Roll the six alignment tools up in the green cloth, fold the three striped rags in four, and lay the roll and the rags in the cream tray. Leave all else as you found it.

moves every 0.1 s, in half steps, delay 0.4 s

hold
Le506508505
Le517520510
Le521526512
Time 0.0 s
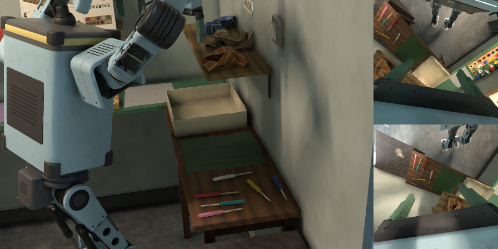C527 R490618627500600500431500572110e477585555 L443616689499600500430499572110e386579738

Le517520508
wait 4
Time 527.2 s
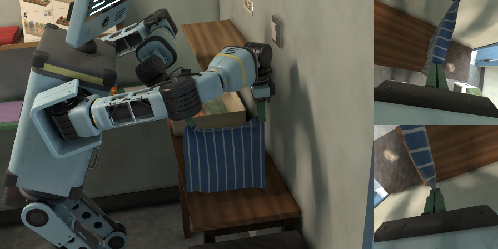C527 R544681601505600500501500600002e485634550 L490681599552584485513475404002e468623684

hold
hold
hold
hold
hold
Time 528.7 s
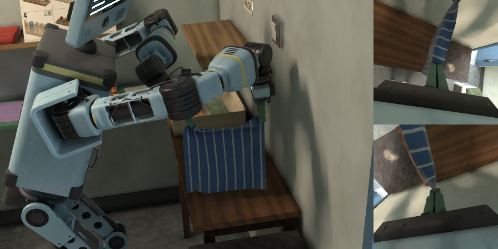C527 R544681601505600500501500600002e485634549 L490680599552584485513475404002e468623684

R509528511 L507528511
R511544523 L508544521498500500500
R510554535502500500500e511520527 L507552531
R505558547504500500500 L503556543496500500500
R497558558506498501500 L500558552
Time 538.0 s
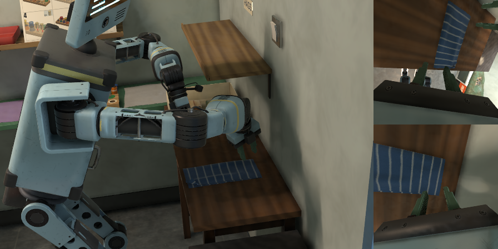C527 R537730635516597519587477543039e490660560 L486720667523590462512459410039e444663760

R503522527489526507500 L501508548494500499503
R502516520493520505500 L500508538494500499500
R501510510496514504500 L500504522
R500504504 L501502508
hold
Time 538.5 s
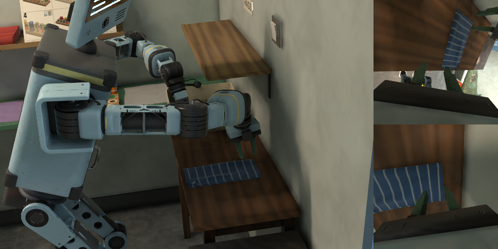C527 R537736642512599505597488519039e490663578 L485722682523586455512451413046e429663770

L500500500
hold
R502504502500500502500
R504508500500500504500
R506516501497500506500
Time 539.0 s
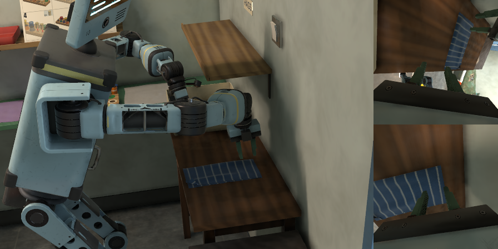C527 R538737643510599502599490513039e489664582 L485723685524585453512450414046e426663772

R510524501497502508500
R510528503499502510500
R512528501499502512500
R512524501497502510500
R508520501497500508500
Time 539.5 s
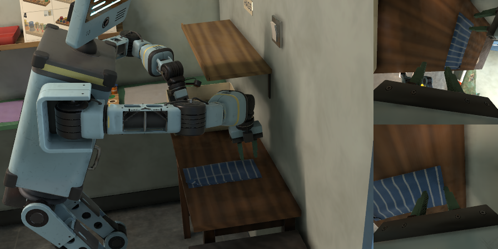C527 R539740644507600501599493513039e489665584 L485722685524585453512450414046e426663772

R504516500
R500516500
R500516500
R500514500
R500508500
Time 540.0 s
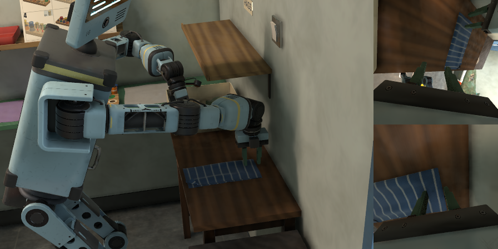C527 R541747644498600499599502512039e484672599 L485722685524585453512450414046e426663772

R500506500
R500506500500502500497
R498506500
R498506500500500500497
R498506500
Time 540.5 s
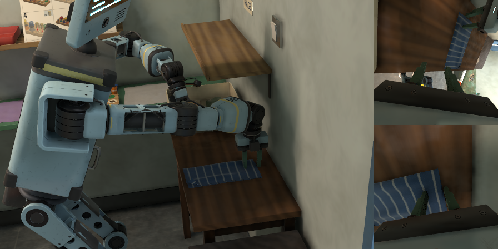C527 R541749644498600499599502512039e483674601 L485722685524585453512450414046e426663772

R498506500500500498496
R498506500500500496500
R498504500501500492497
R498504500501500490500
R498504500502500486496
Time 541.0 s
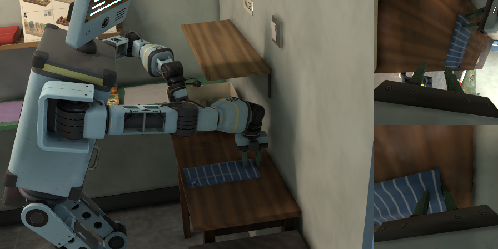C527 R541749644498600499599502512030e483674599 L485722685524585453512450414046e426663772

R496502500502500484500
R496502500502500482495
R496502500504500482500
R494502499504500482494
R492502499502500484500
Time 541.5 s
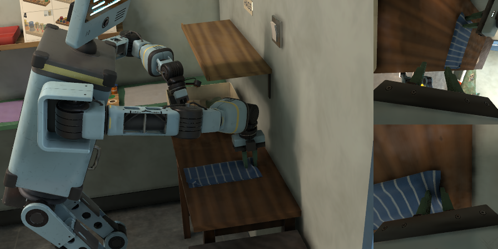C527 R540748644508600500599492512022e487671589 L485722685524585453512450414046e426663772

R494502499502500486496
R492504499501500490500
R492504499501500492500
R492504499501500494500
R494506497500500496500
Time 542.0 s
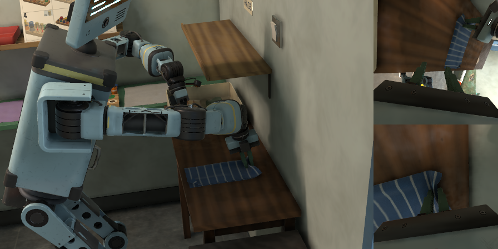C527 R538748644523597502597477512008e489668581 L485722685524585453512450414046e426663772

hold
hold
hold
R498504500
R496498500500500504500
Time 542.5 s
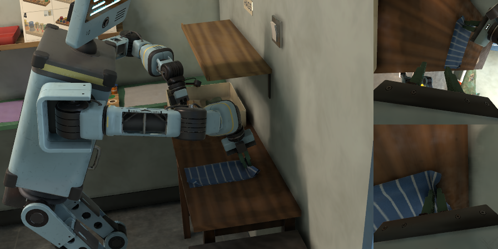C527 R537748644528596503595472511007e489668579 L485722685524585453512450414046e426663772

R494490497501500508500
R492480497499500510500
R488472497498500514500
R482470498498500516500
R484478498498500514500
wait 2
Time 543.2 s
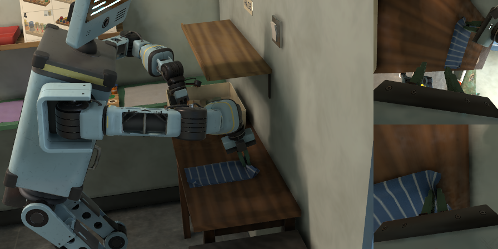C527 R536745643522598503597478512008e489666579 L485722685524585453512450414046e426663772

R500500500
hold
hold
hold
hold
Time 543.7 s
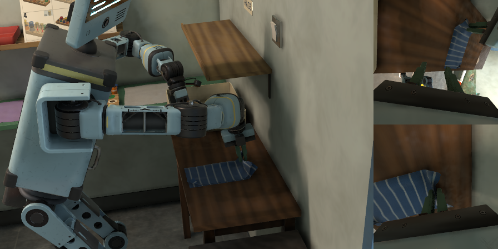C527 R533741643514599502598486512007e490665578 L485722685524585453512450414046e426663772

hold
R496492500502500498500e501486492
R488482497506500497500
R478472496511502495500
R470470495513502493500
R466466496513500491500
R460470496511500491500
R456472495510502487500
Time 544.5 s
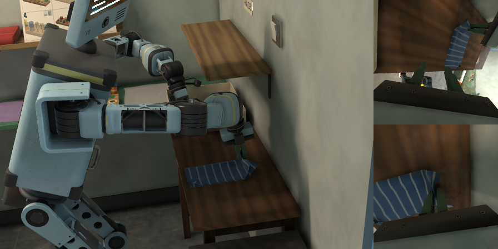C527 R531739643516599505598484511007e490661573 L485722685524585453512450414046e426663772

R452476495506502483500
R450480494502502480500
R448484494500502478500
R446494494498502478500
R446504494496502479500e503496512
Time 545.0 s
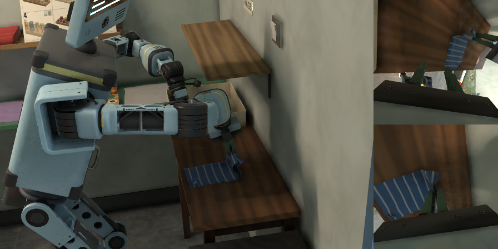C527 R521730641526595515596473507008e490655562 L485722685524585453512450414046e426663772

R446512494494502481500e503502523
R448516494494502483500e503510528
R450518494496502485500
R456520495495500487500
R462524496495500489500
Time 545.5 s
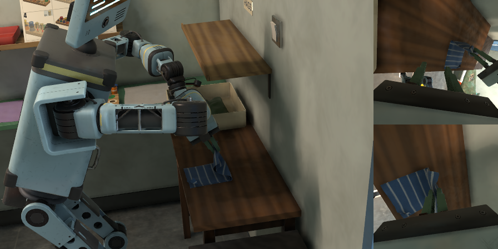C527 R506729639545588513589454507007e490654562 L485723685524585453512450414046e426663772

R464526496497500492500
R466526496497500494500
R472524497499500494500
R476524497501500494500
R478522498500500496500
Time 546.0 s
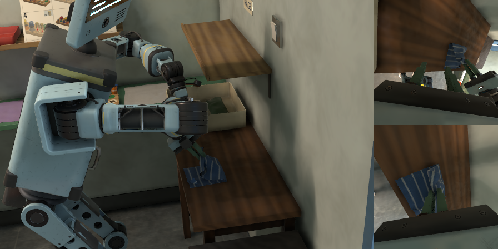C527 R494734638556583508582444508007e490660569 L485722685524585453512450414046e426663772

R482518498500500496500
R488512499
hold
hold
hold
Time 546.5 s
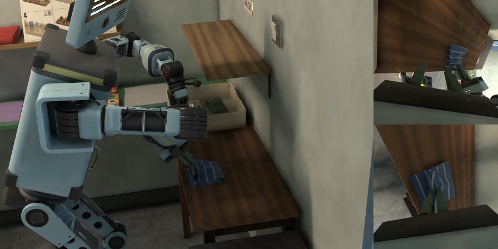C527 R487741637560579508579439509007e490666573 L485722685524585453512450414046e426663772

hold
hold
R501506494
R499510490
R497512490
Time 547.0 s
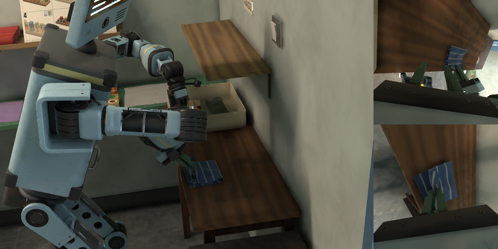C527 R486742637561579508579439509007e490667574 L485722685524585453512450414046e426663772

R499510492
R501506494
hold
hold
hold
hold
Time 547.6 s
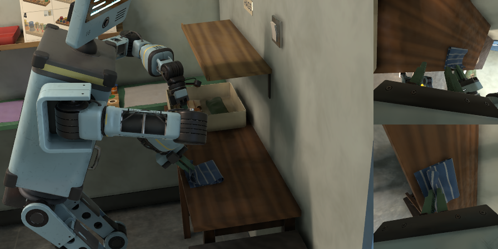C527 R486744635561579508579439509007e489668572 L485722685524585453512450414046e426663772

R498502500499500506509e500490500
R496502502498500514513
R490502501498500522500
R484504498497500528500
R478502498497500526500
R476502499497500524500
